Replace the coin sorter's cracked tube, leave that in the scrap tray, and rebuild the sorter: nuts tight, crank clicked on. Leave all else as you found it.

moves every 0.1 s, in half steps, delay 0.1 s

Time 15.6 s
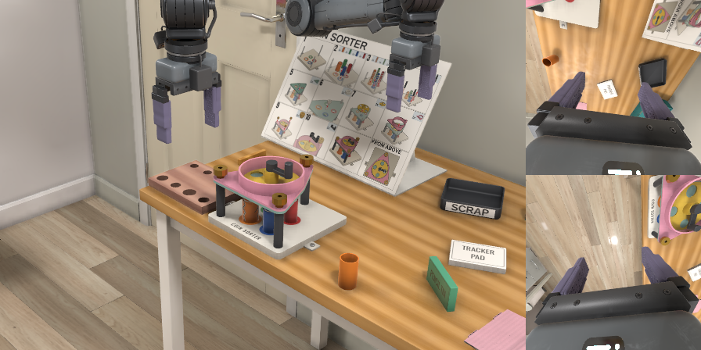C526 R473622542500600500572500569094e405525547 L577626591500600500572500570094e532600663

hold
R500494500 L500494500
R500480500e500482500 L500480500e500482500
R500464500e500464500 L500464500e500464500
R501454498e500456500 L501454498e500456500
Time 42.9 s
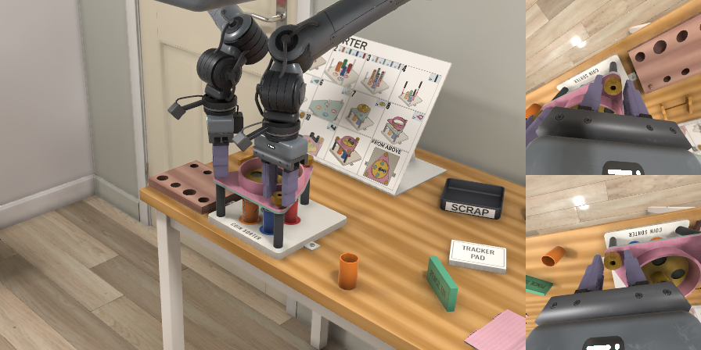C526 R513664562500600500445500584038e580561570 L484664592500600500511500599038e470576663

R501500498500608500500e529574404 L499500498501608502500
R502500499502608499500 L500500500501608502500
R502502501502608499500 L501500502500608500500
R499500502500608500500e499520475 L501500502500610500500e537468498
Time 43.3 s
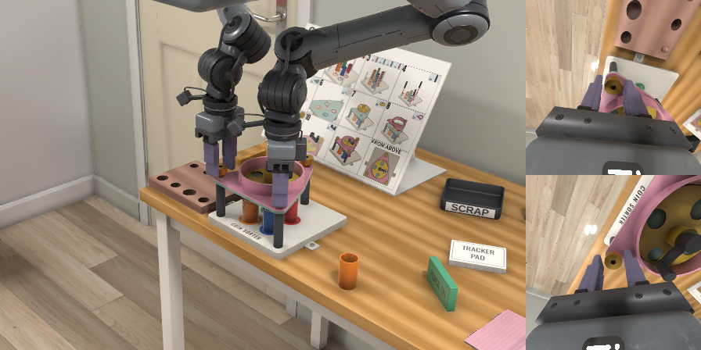C526 R513664562500600500525500597038e585573554 L484664592500600500581500559038e478571663

R498500501500608500500 L500500500500610500500
R500500500500608500500 L500500500500608500500e516488498
R499500498500610500500e497520476 L499500498500608500500e496504501
R500500500500608500500e497506497 L498500499500608500500e498500501
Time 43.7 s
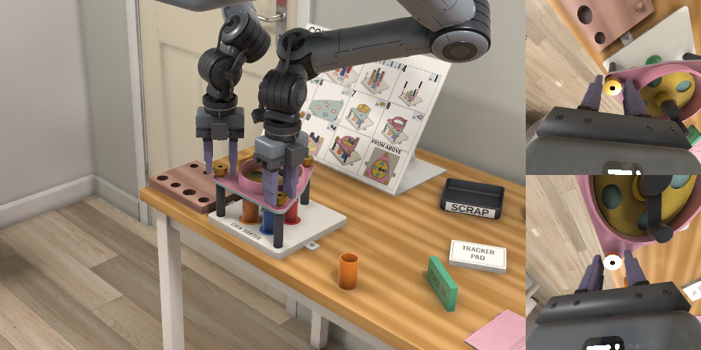C526 R513664562500600500593500536038e584577548 L484664592500600500595500469038e482568662

R500500500500608500500e498502499 L501500502500608500500e496502501
R500500500500610500500e498500501 L502500501500610500500e498500501
R499500498500608500500e498500501 L499500498501610502500e500500500
R501500502500608500500e499496504 L500500500500608500500e498502501
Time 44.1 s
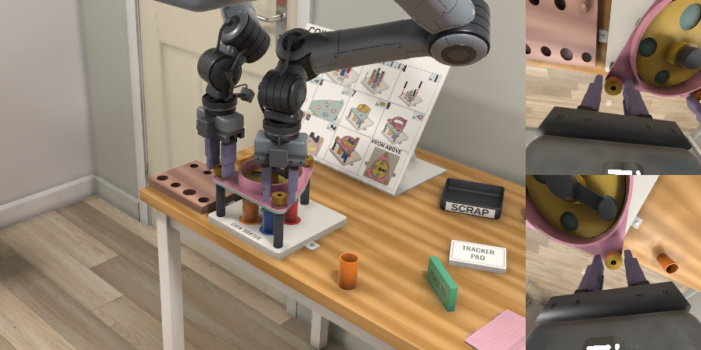C526 R513664562500600500594500465038e584577548 L484664592500600500550500413038e482568662

R500502500500610500500e499500502 L500500500500608500500e501498502
R500500500500610500500e499500502 L499500502500610500500e496502501
R500500500500608500500e499502498 L500500500500610500500e498500501
R500500500500608500500e499496504 L500500500500608500500e500500500
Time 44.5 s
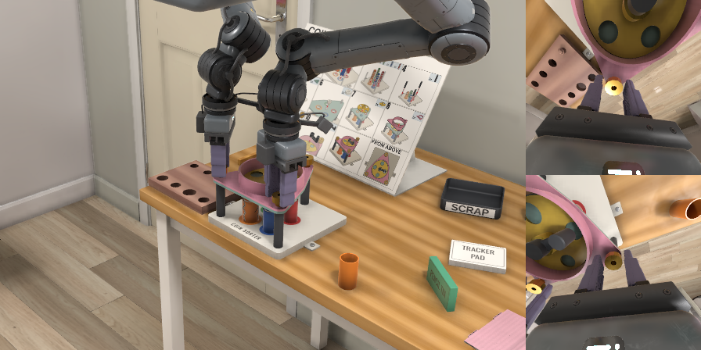C526 R513664562500600500537500407038e584577548 L484665592500600500469500405038e482568663

R500500500498610501500e499502498 L502500499500608500500e498500501
R500500500500610500500e501500502 L500500500500610500500e501498502
R499500498500608500500e499502496 L500500500500610500500e496502501
R500500500500608500500e501498502 L500500500500608500500
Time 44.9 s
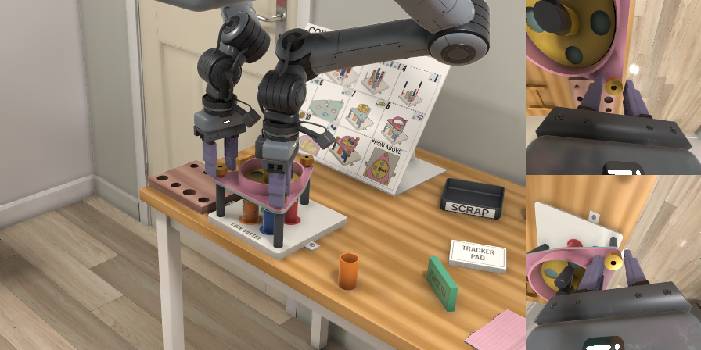C526 R513664562500600500456500410038e584577548 L484664592500600500409500460038e482568663

R500500500500610500500e501504496 L500500500500608500500e504496501
R501498502500608500500e500500500 L500500500500608500500e506494500
R499500498500608500500e500504494 L498500499501608502500
R501500502500606500500 L502498499500606500500
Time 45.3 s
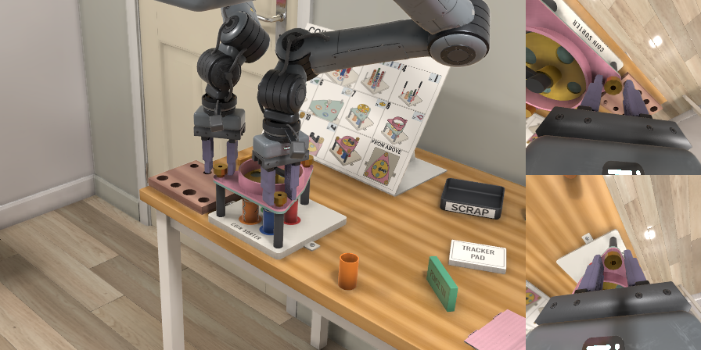C526 R513664562500600500402500483038e584578547 L484664592500600500413500550038e486565662

R502500499500586500500 L502500499500586500500
R498500501500566500500e498512484 L498500501501566502500
R500500500500558500500 L500500500500558500500e530476487
R500500500500550500500e501502498 L500500500498550501500e561448466
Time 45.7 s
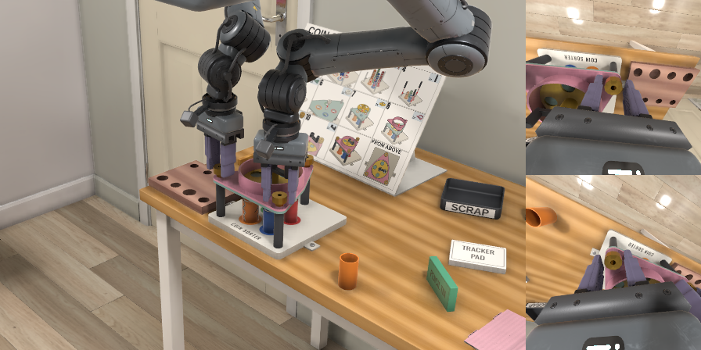C526 R513664562500600500406500534038e583581543 L484665592500600500449500586038e493560659

R499500498500528500500 L500500500500528500500e557452467
R502500499500508500500 L502500501500508500500
R498500501
hold
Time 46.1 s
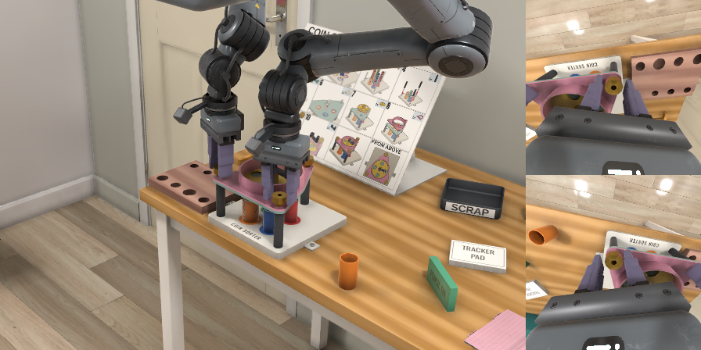C526 R513664562500600500409500541038e583581543 L484665592500600500456500590038e500554655

R500500500500500500462 L502500499500500500462
hold
R500500500
hold
hold
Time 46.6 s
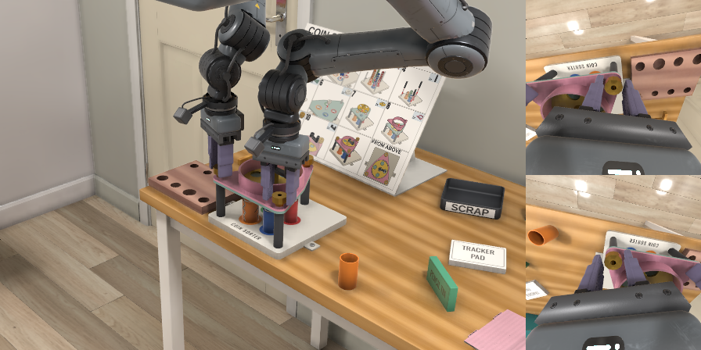C526 R513664562500600500409500541028e583581543 L484665592500600500456500590028e500554655

hold
R500500500500488500500 L500500500500490500500
R500500500500448500500e504486520 L500500500500448500500
R500500500500410500500 L500498500500408500500e457536525
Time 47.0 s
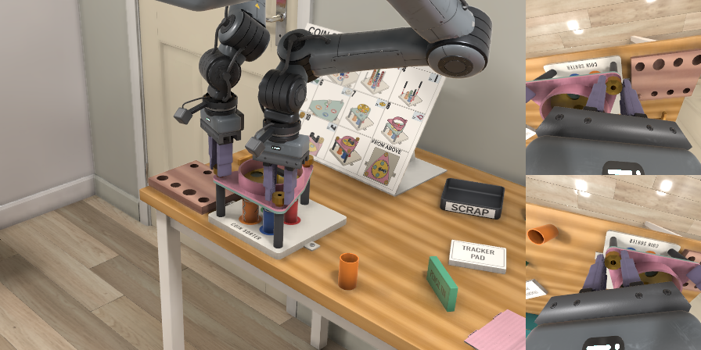C526 R513664562500600500406500533028e584579545 L484665592500600500449500586028e498555656

R500500500500394500500 L499498498500394500500e416568542
R500500500500392500500 L500498500500392500500e408572536
R500500500500392500500 L500498500500392500500
R500500500500392500500 L500498500500392500500
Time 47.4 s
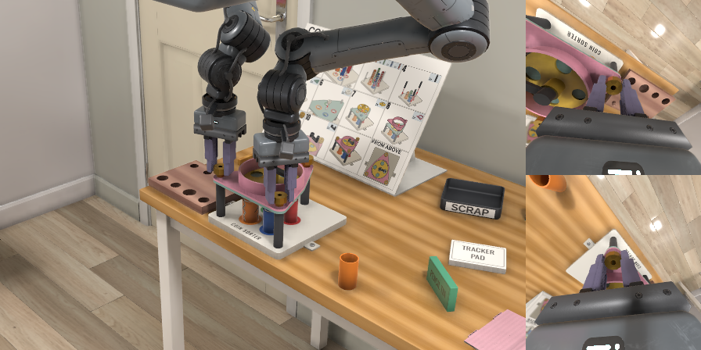C526 R513664562500600500416500446028e584574553 L484665592500600500401500512028e482568663

R500500500500392500500e498470538 L500498500500392500500
R500500500500390500500 L500498500500392500500
R500500500500390500500 L500498500500390500500e475520501
R500500500500390500500e498488515 L502498499500390500500
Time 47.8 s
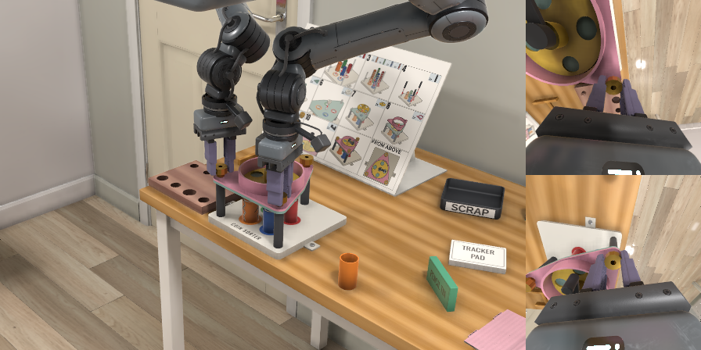C526 R513664562500600500474500403028e583568561 L484664592500600500418500443028e474573664

R500500500500392500500e502504493 L502498499500392500500
R501500502500392500500e501500498 L502498499500390500500e479516498
R501500502500390500500e501502498 L502498499500390500500e496506499
R501500502500390500500 L502498501500392500500e498504499
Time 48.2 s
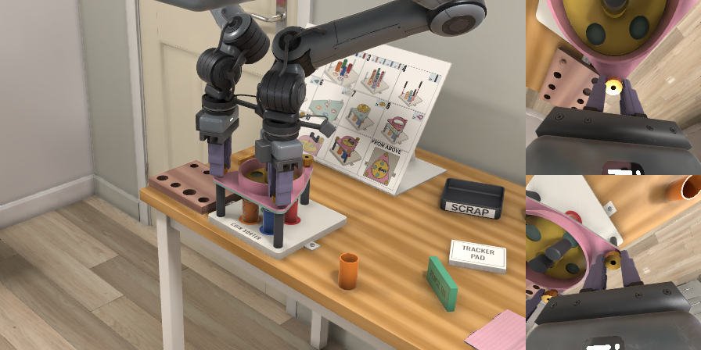C526 R513664562500600500563500422028e584568560 L484664592500600500499500400028e470577663

R501500502500392500500e499496504 L502498501500392500500e499502498
R501500502500392500500e501502496 L502498501500390500500e504498499
R501500502500390500500e501500498 L501498502500390500500e511492501
R501500502500390500500e501502496 L501498502500392500500e504498501
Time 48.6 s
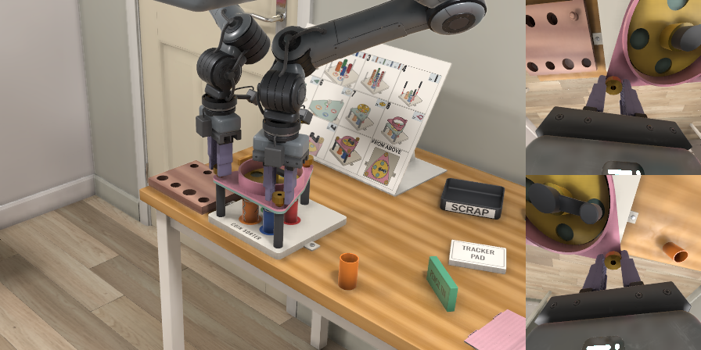C526 R513664562500600500600500495028e583567561 L484664592500600500574500432028e470577663

R501500502500392500500e500498500 L501498502500392500500e502498499
R501500502500392500500e501500498 L501498502500390500500e498502501
R501500502500390500500e500500500 L501498502500390500500e502500499
R501500502500390500500e500500500 L501498502500392500500e500500500
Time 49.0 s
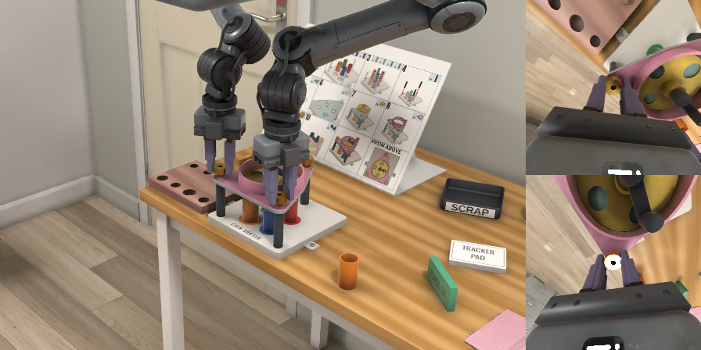C526 R513664562500600500571500571028e584567561 L484664592500600500600500509028e470577663

R501500502500392500500e501502496 L501498502500392500500e504494501
R501500502500392500500e499496504 L501498502500390500500e498500501
R501500502500390500500e499498504 L501498502500390500500e502498501
R500500500500390500500e498494507 L501498502500392500500e496502501
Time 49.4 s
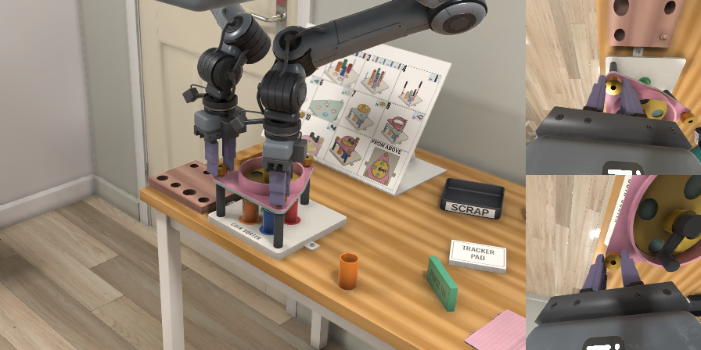C526 R513664562500600500506500600028e584567561 L484664592500600500568500573028e470577663

R500500500500392500500 L501498502500392500500e500498500
R500500500500398500500 L501498502500396500500e496502499
R500500500500420500500 L500498500500422500500
R500500500500444500500 L500498500500446500500
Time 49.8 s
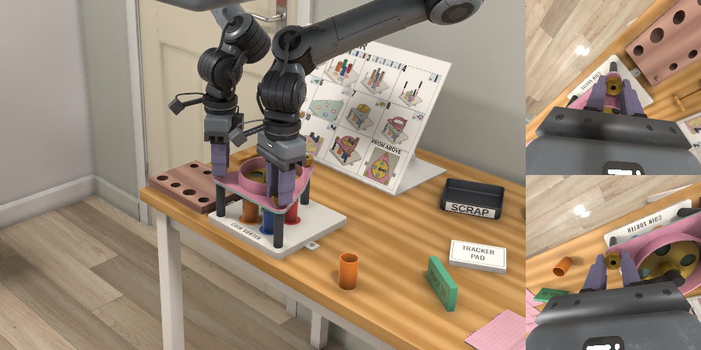C526 R513664562500600500433500575028e582562567 L484664592500600500496500600028e468578663

R500500500500456500500 L500498500500454500500
R498500501500456500500e483474534 L500498500500456500500
R498500501500462500510e458442572 L500498500500462500510
R500500500500478500500e461448561 L500498500500478500500
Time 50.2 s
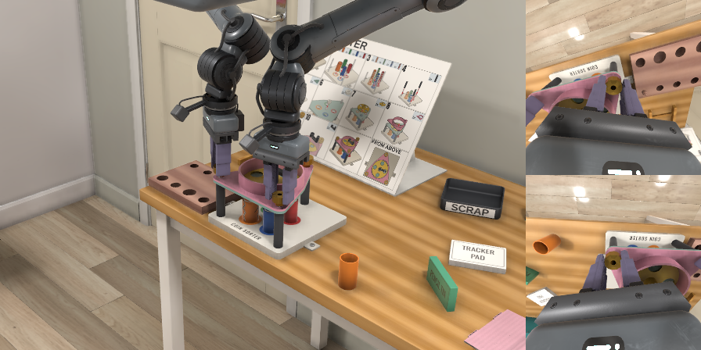C526 R513664562500600500410500544028e577555577 L484664592500600500459500591028e465580663

hold
hold
hold
hold
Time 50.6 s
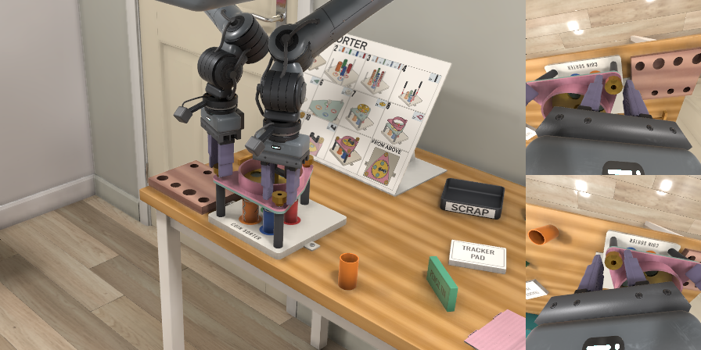C526 R513664562500600500409500541038e575552579 L484664592500600500457500590038e465580662

hold
R500500500500548500500 L500500500500546500500e518488503
R500500500500594500500 L500500500500594500500
R500500500500608500500e544566421 L502500499500608500500e535476505
R500500500500608500500e542576407 L500500500500608500500
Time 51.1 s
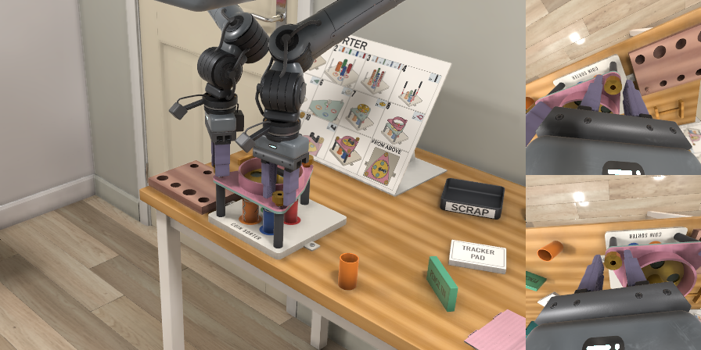C526 R513664562499600500445500584038e580560570 L484664592500600500511500599038e470576663

R503500497499608498500 L499500498500608500500
R501500502502608499500 L500500500500608500500e537472500
R499500502502608499500 L499500502500608500500
R502500499500610500500 L500500500500610500500
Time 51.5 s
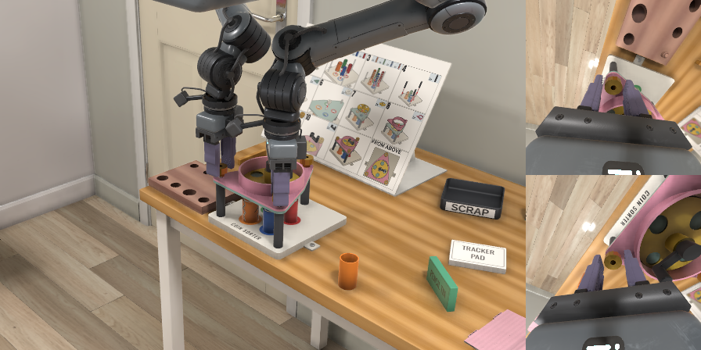C526 R513664562500600500515500599038e584570558 L484664592500600500574500567038e478571663

R500500500500610500500e501524468 L500500500500610500500
R500500500500608500500 L500500500500608500500e518486497
R498500501500608500500 L500500500501608502500e500502500
R498502499500608500500e497522474 L498500499501608502500e500500500
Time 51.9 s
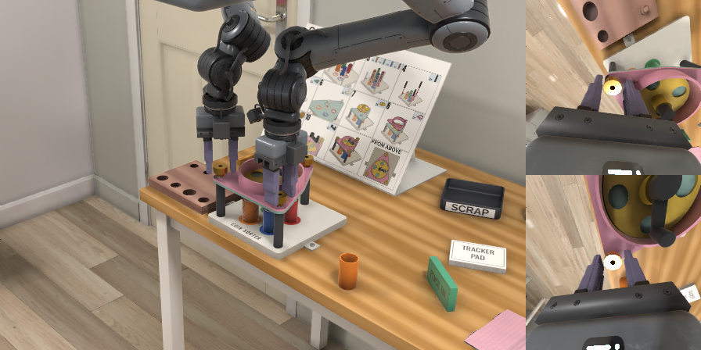C526 R513664562500600500589500546038e585575550 L484664592500600500598500479038e482568662

R500500500500608500500e498506494 L500500500500608500500e496502501
R502500501500610500500e499504496 L502500501500610500500e499500502
R500500500500610500500e498506494 L500500500500610500500e498500501
R499500498500608500500e499498504 L499500498500610500500e504494501
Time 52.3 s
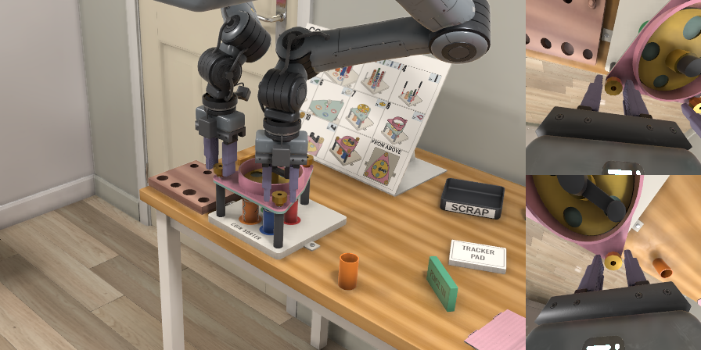C526 R513664562500600500594500465038e584577548 L484664592500600500550500413038e482568662

R500500500500608500500e500496506 L500500500500608500500e502496501
R501500502500610500500e500496506 L502500501500608500500e497500503
R500500500500610500500e498502501 L500500500500608500500e501498502
R500500500500608500500e498500501 L498500501500610500500e496502501
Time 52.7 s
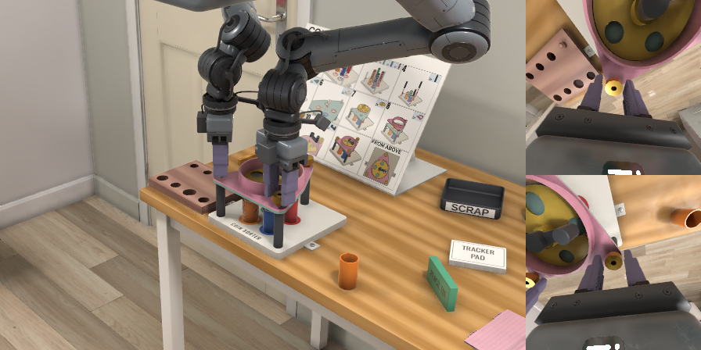C526 R513664562500600500546500411038e584576549 L484664592500600500479500402038e483567662

R499500498500608500500e499502496 L500500500500610500500e498500501
R500500500500608500500e500500500 L500500500500608500500e498500501
R500500500498610501500e499502498 L500500500500608500500e496502501
R500500500498610501500e500500500 L500500500500610500500e502498499
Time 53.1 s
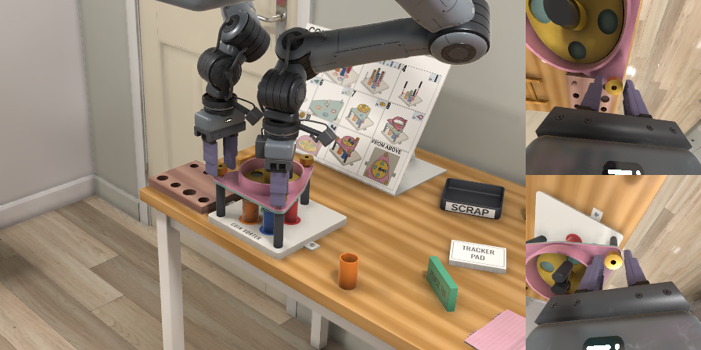C526 R513664562500600500456500410038e584577549 L484664592501600500409501459038e482567663

R500500500500608500500e500496506 L500500500500610500500e498502501
R500500500500608500500e501500502 L500500500501608502500e506496498
R500500500500610500500e500506492 L498500499501608502500
R502500499500606500500e499500498 L502498499500606500500
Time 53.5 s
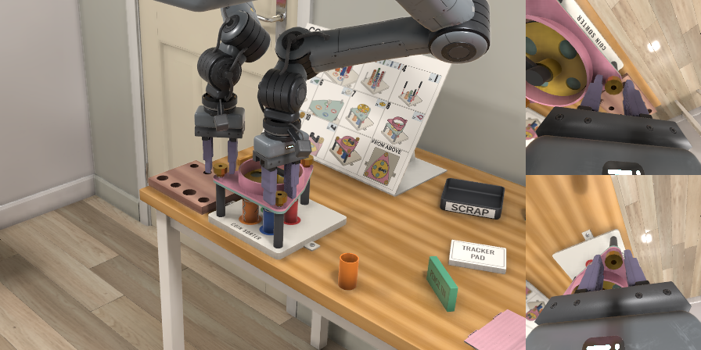C526 R513664562500600500407500463038e584577548 L484664592500600500405500530038e485566662

R500500500500586500500 L502498499500586500500
R498500501500566500500 L501500502500566500500
R499500498500558500500e498510486 L499502498498558501500e532472487
R500500500500550500500 L500500500500550500500e567446464
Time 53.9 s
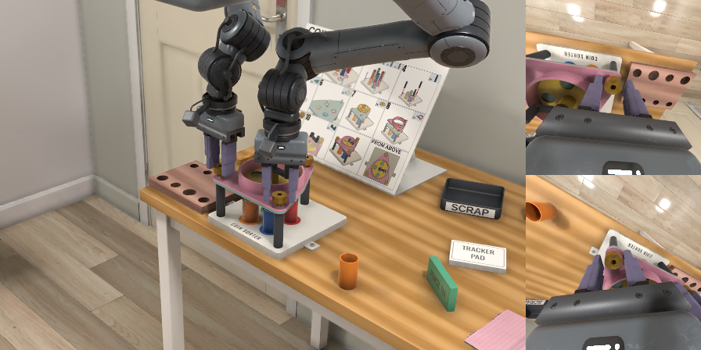C526 R513664562500600500403500524038e584579546 L484664592500600500440500580038e492560659

R501500502500528500500 L501498502500528500500e559452465
hold
L498500501
R500500500500500500500 L500500500500500500500
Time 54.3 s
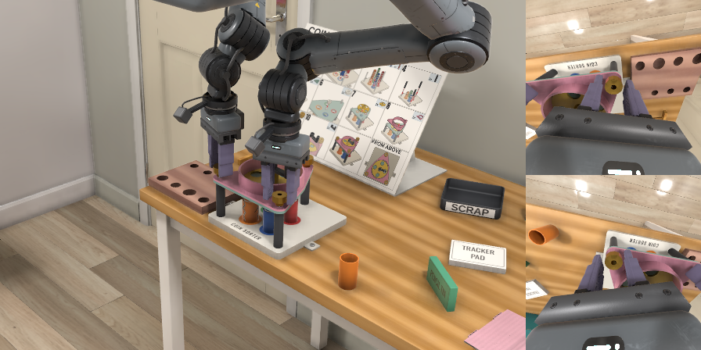C526 R513664562500600500409500541038e584579545 L484664592500600500456500590038e500554655

R502500499500500500462 L502500499500500500462
L500500500
hold
hold
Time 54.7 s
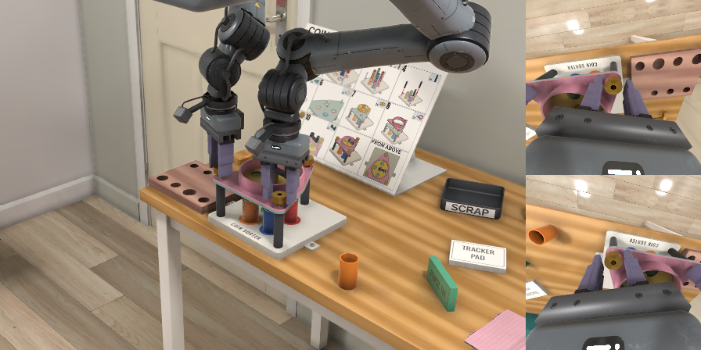C526 R513664562500600500409500541038e584579545 L484664592500600500456500590038e500554655

hold
hold
R500500500500490500500 L500500500500490500500
R500500500500450500500 L500500500500450500500
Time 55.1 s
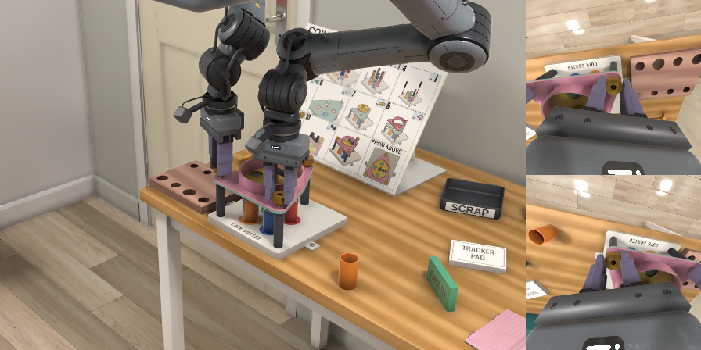C526 R513664562500600500408500540028e584579545 L484664592500600500455500589028e499554655

R500500500500410500500 L500500500500410500500
R500500500500394500500e502474535 L499500498500394500500e425560538
R500498500500390500500 L500500500500392500500e403576540
R500498500500390500500 L500500500500390500500
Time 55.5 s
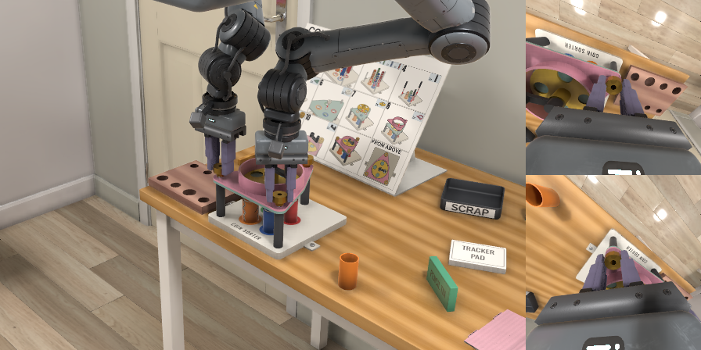C526 R513664562500600500407500464028e584574552 L484664592500600500405500532028e485565662

R500498500500392500500e498472536 L500500500500390500500
R500498500500392500500 L500500500500392500500
R500498500500390500500 L500500500500392500500
R502498499500390500500e499486517 L502500499500390500500e475520501
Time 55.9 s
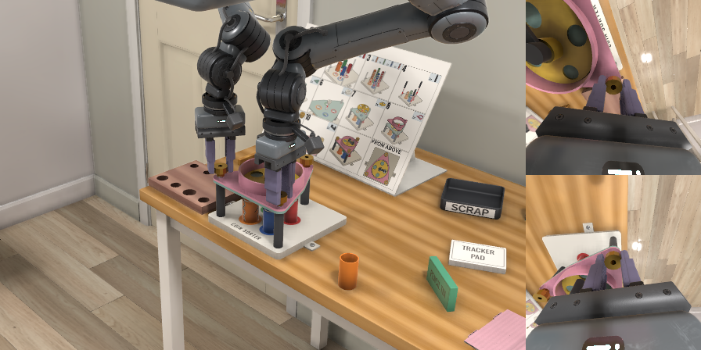C526 R513664562500600500464500407028e584568560 L484664592500600500413500451028e475572664

R502498499500392500500e500494506 L502500499500390500500
R502498501500392500500e501498502 L502500499500392500500
R501498502500390500500e499496504 L502500499500392500500e477518498
R501498502500390500500e499496504 L502500499500390500500e494506500
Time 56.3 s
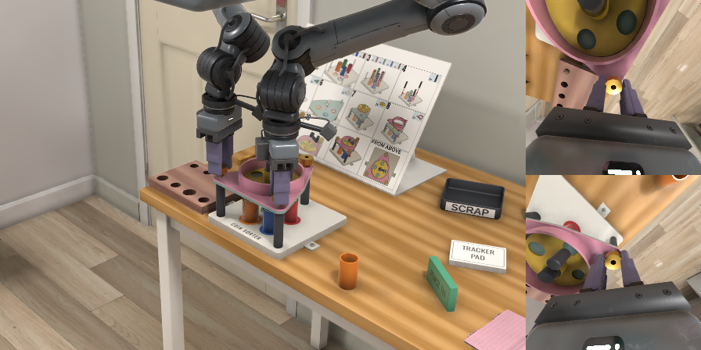C526 R513664562500600500535500406028e583567561 L484664592500600500468500405028e470577663

R501498502500390500500e501500498 L502500501500390500500e500500500
R501498502500390500500e501498502 L502500501500392500500e508496500
R501498502500392500500e501500498 L502500501500392500500e502500499
R501498502500392500500e501500498 L502500501500390500500e502498499
